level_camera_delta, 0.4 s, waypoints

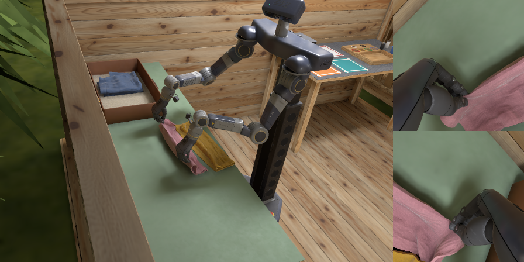R -103 1085 1613, 24 96 11, -86 27 -43, 0, tips 13 48 122, 22 46 124, 3 52 126, -12 47 122, -28 49 109. L 39 1084 1302, 24 96 12, 87 -27 42, 0, tips 15 -38 125, 22 -52 126, 6 -51 125, -12 -47 121, -28 -49 110. Base. Camera 1165, 5 58 82, 100 -9 0

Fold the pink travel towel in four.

R479522491503500494500t508536475i496477486m503485492r500501500l500501500 L478522491503500494500t507451469i496528485m499513493r500500500l500500500 B500500500
